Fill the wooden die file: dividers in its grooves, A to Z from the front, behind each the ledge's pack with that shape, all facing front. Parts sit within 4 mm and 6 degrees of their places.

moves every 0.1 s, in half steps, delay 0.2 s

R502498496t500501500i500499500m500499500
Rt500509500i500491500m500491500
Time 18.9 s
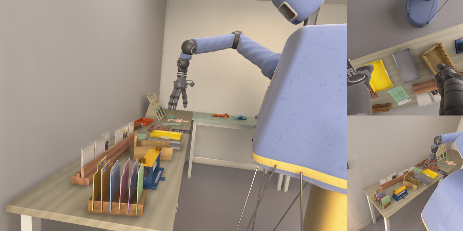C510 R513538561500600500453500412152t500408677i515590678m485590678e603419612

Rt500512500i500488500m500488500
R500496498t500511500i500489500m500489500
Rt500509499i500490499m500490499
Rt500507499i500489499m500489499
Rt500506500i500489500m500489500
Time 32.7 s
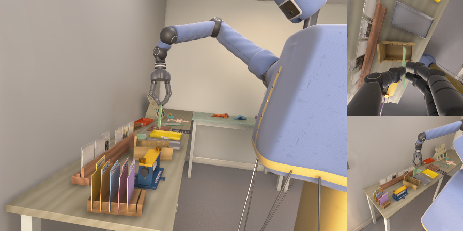C510 R486536523510599492598492521000t500490676i515510677m485510678e559412593

R502542498m500491496e482548518
R504516498
R504500496
hold
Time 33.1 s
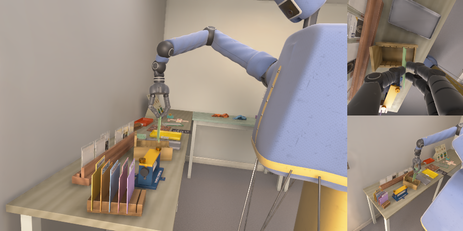C510 R486550523510599492598492520000t500490676i515510677m485509678e554422596

hold
hold
hold
hold
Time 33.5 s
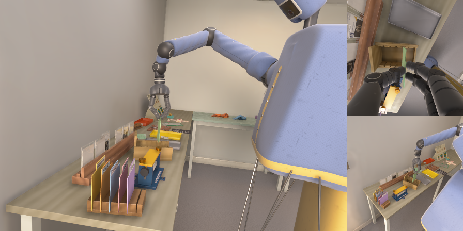C510 R486550523509599493598492520000t500490676i515510677m485509678e554422596

R498504494500498500500
R496510490500496500500
R496514492
R498512496
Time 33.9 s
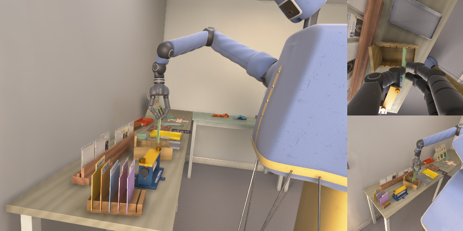C510 R485551522510599493597492522000t500490676i515510677m485509678e553423595

R500508502
R502504504
R502510502
R502516500
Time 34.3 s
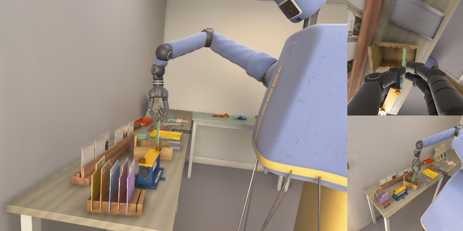C510 R485554522510599493597492522000t500490676i515510678m485509678e552424596

R500510498
hold
hold
hold
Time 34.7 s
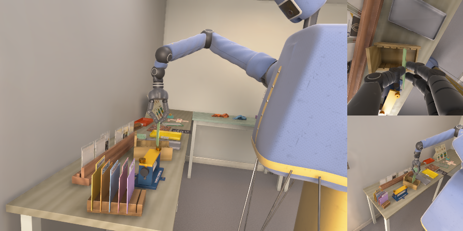C510 R485556523510599492597492522000t500490676i515510678m485509677e551426596

R502516488506500502500
R504534480512500502500
R502542476514500500500
R502540478512500502500
R504532488508500504500
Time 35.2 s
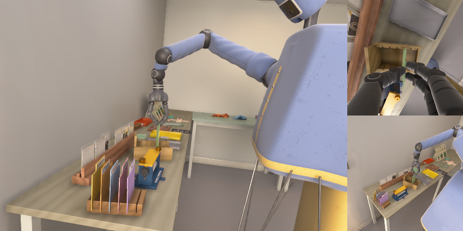C510 R485563520509600499597491522000t500490676i515510678m485509677e544427591

R506520496502500506500t500510496m500491496e496526512
R504506500500500506500e504522518
hold
hold
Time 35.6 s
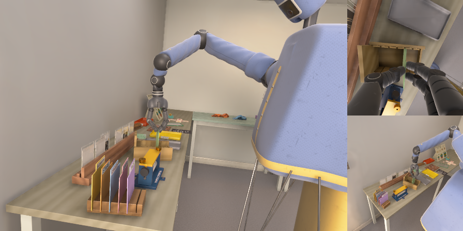C510 R485568519507600502597493521000t500490676i515510678m485509677e542431591

hold
Rt500495500i500504500m500504500
Rt500496499
Rt500496499
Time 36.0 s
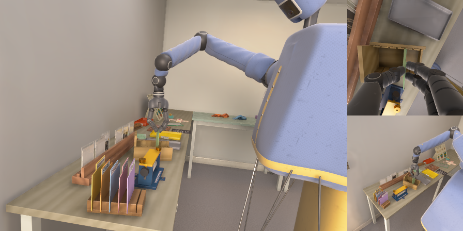C510 R485568519506600502597494522000t500489676i515510678m485510677e542431591

Rt500496500i500504500m500504500
R500498496t500498500i500502500m500502500
Rt500499501m500501501
Ri500500501
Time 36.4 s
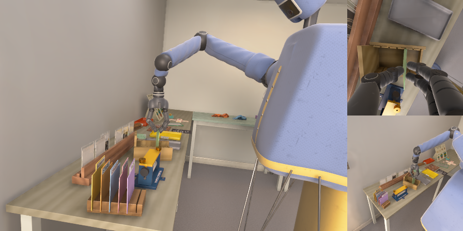C510 R485568519506600502597494522007t500485676i515514677m485514677e541431591

hold
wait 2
R502478498i500499500
R502458496
R502442486
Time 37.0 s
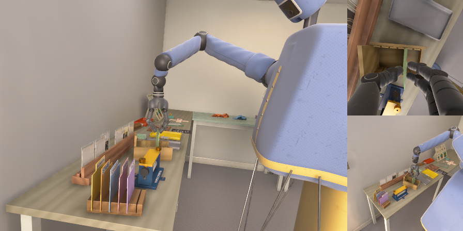C510 R485568519506600502597494522008t500484677i515515678m485514678e542430591

R499440472500502500500e506468486
R497458442e481476466
R494482410500504498500e453490447
R490496384500506498500e435500431
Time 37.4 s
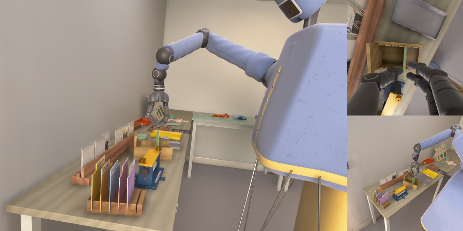C510 R485557515505600502598494521008t500484677i515514678m485514678e542423587

R489498370500506498500e428504419
R491500364500506498500e428506413
R491498364500508500500e432508409
R491496364498508500500e436510407
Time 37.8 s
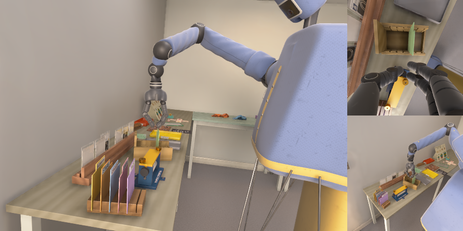C510 R483556490507600502598492517008t500484677i515514678m485514678e527423569

R493498362498506500500e438514403
R491498364498506500500e444514403
R489498362498506500500e448516397
R489498364500508500500e452518395
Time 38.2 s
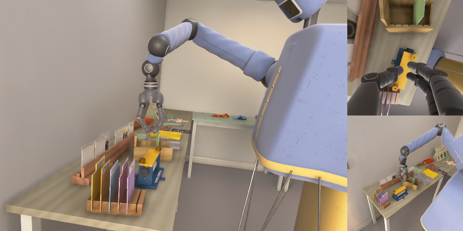C510 R480556461508600502599492512008t500484677i515514678m485514678e514424546

R491498362500508500500e456520391
R491498364498506500500e464518393
R491500366498506500500e468520391
R491500374498506500500e474522396
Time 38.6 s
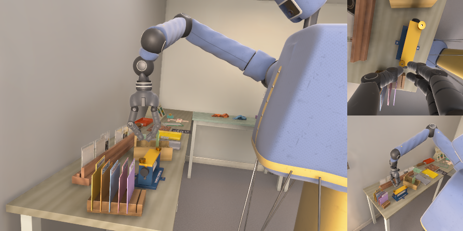C510 R478556431509600502599491506008t500484677i515514678m485514678e504427522

R494504388498506500500e480524406
R496520420
R497530454498502500500
R500524480
